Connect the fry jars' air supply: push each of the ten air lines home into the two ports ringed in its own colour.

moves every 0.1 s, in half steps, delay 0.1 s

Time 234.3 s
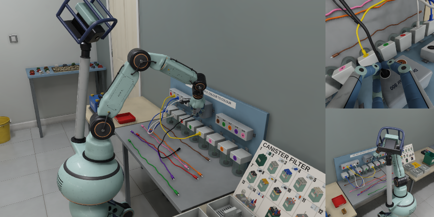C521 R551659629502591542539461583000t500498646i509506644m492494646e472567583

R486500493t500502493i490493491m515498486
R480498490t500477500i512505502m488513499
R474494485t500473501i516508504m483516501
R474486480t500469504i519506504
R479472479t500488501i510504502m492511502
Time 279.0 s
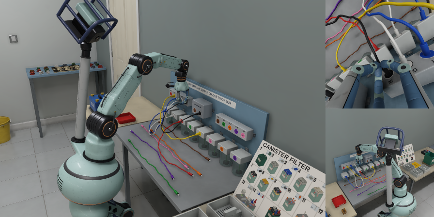C521 R534658676505600503560495580001t500493645i511505644m494501643e472579611

R478490487t500476501i515510503m480515504
R474484485t500478502i515507502m483511504
R478474487t500493501i506503501m493504501
R479466483499502502500t500501500i501500500
R479460458499510502500
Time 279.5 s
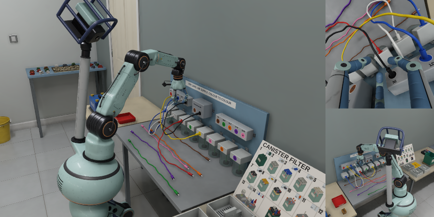C521 R528652672505600503560495580042t500470646i525515646m475514646e467573607

R480460432500518500500t500502500
R491476411500524500500
R502496403499526502500
R510504400498528504500
R510506400499528502500
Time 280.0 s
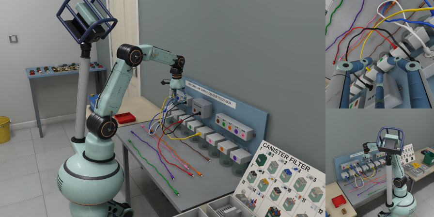C521 R526647648505600502576495564040t500472646i525514646m475514646e459563592

R509506397497528501500
R510506395497528501500
R510510400499528502500
R511516403499528502500
R511524403497528501500
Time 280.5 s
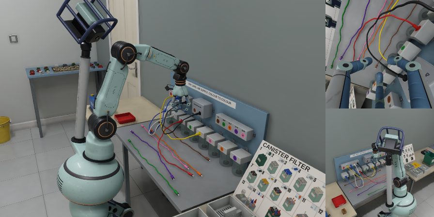C521 R529650620504600501591496542040t500472646i525514646m475514646e454559582

R509534406497528501500
R510544409498528499500
R508552412498528499500
R507558414499528502500
R508562417499528502500
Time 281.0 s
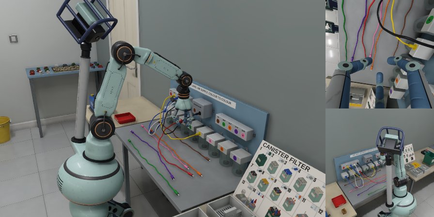C521 R532663595503600500599497516040t500472646i525514646m475514646e455559578

R509564424498526499500
R508568426498528499500
R507570428499528502500
R507574428499528502500
R508574430500528500500
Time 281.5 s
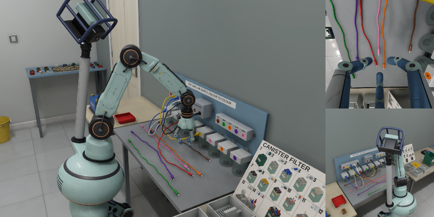C521 R534682574501600499599499490040t500472646i525514646m475514646e467563575

R506576434498528499500
R505578446498524499500
R503578463500518500500
R501566480
R501544494498502499500
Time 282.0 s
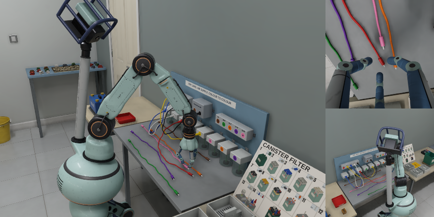C521 R536703561501600499596499471040t500472646i525514646m475514646e481572571

R500522500
R500506500
hold
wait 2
R498502499500502500500t500504500i496498500m504498500
R496506498502504501500
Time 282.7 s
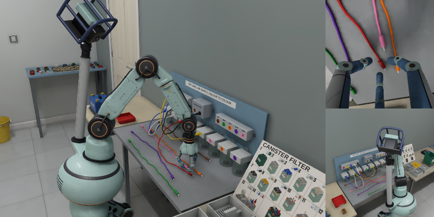C521 R536705561501600499596499471040t500472646i525514646m476514646e483573571

R496508496502504501500t500504500i496498500
R496510496500504500500t500503499i496498499m504498499
R497510496500504500500t500515494i482489491m518489491
R499510497502504501500t500504499i494497498m505497498
R498510499502504501500t500497502i503502502m497502502
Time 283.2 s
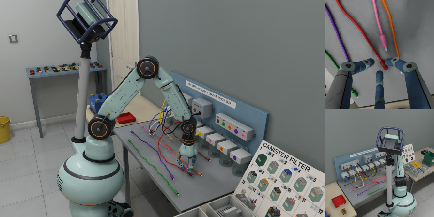C521 R535708560501600499594499467012t500484643i512507642m488507642e485574570

R498512499500504500500
R498512499500504500500
R500510500
R500510500
R500512500
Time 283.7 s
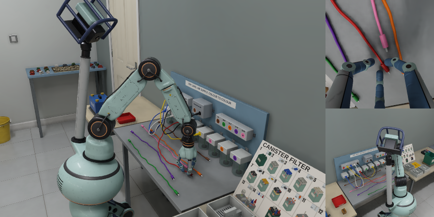C521 R534711560500600500593500464027t500478646i518511646m482511646e486576570

R500512500
R500512500
R500510500
R500500500
Rm499500501
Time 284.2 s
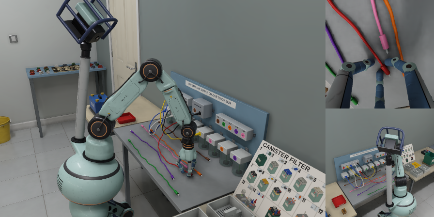C521 R534713560500600500593500464027t500478646i519511646m481511646e488577570

hold
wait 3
Rt500505500i496498500m504497500
R499502502
Rt500505500i496498500m504497500
Rt500505500i496497500m504498500
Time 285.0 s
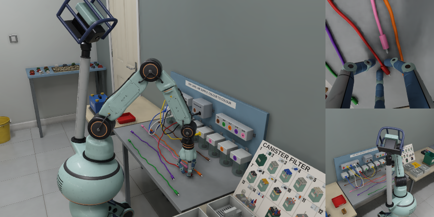C521 R534713560500600500593500464020t500482646i516509646m484509646e488577570

R500502500t500505500m504498500
Rt500505500i496497500m504498500
Rt500505500i501500500m500501500
R500504500502500501500t500505500i500501500m499501500
Rt500505500
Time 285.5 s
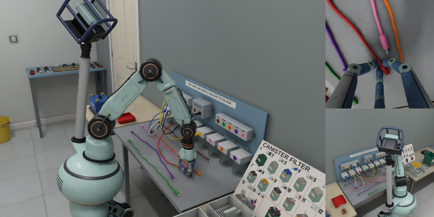C521 R534713560500600500593500464012t500489647i514508647m486508647e488577570

Rt500505500
Rt500505500
Rt500506500
Rt500506500
Rt500509495i489492494m511494495
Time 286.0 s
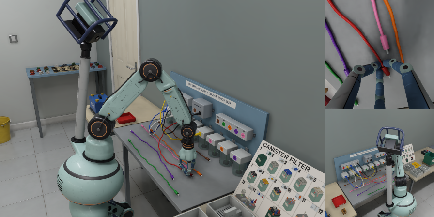C521 R534713560500600501593501464009t500496647i514510647m486508647e488577570

Rt500524482i469480476m531482477
Rt500535467i457472454m542476456
R500502500t500538463i456472447m540477452
hold
Rm538478454
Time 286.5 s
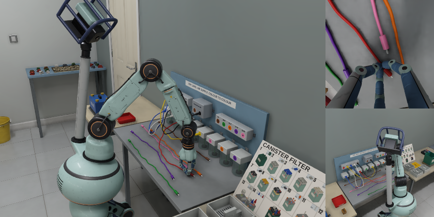C521 R534713560500600501593500464000t500499646i510509646m493504643e488577570

R500498500
R500488500
R500474500
R501462498
R501456498
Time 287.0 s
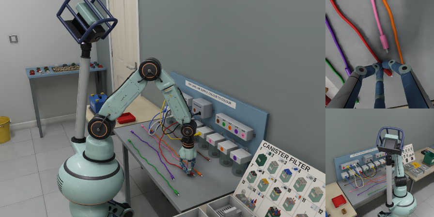C521 R534709560500600501593500464000t500499646i510509646m493504643e485574570

R502462501i458472448
R500472500
R500486500
hold
hold
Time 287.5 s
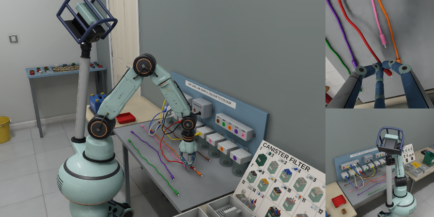C521 R534702560500600501593500464000t500499646i510509646m493504643e481571570

hold
hold
hold
R495480506500498500500
R487460518501496498500
R468454542501490498500
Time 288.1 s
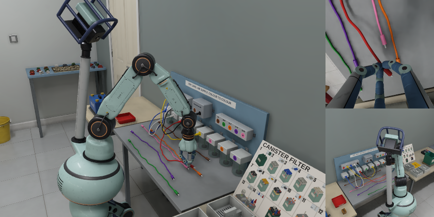C521 R533697562501600501594500466000t500499646i510509646m493504643e477568571

R449458566503482499500
R440464580504480497500
R436468582504480497500
R433470585504478497500
R435470586505478498500
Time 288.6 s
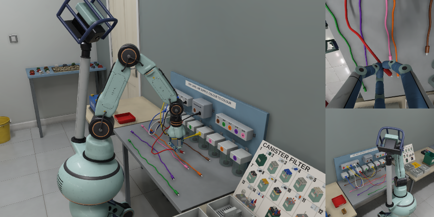C521 R517687583503600503599497484000t500499646i510509646m494504643e457559577

R435470584505480498500
R435472584505480498500
R435472586504478500500
R437470585504478500500
R436470587507478499500
